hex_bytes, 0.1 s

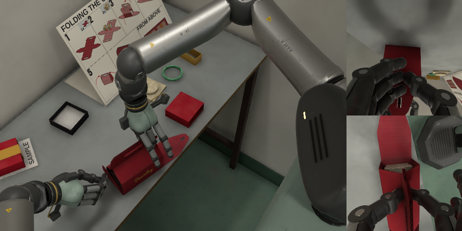R -79 981 661, 11 98 -14, 65 -17 -74, 0, tips 0 -8 142, 23 78 145, 0 7 145, -23 79 145. L -205 1017 557, 60 60 52, -66 0 75, 0, tips 0 7 145, 23 -6 146, 0 -7 147, -23 -2 146. Base. Camera 1089, 0 79 61, 100 0 0

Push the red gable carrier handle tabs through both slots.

800800800800800800FFF8008008008008008008008008008008008007E080081D800800800FFF800800800800800800800800800800800800800800800
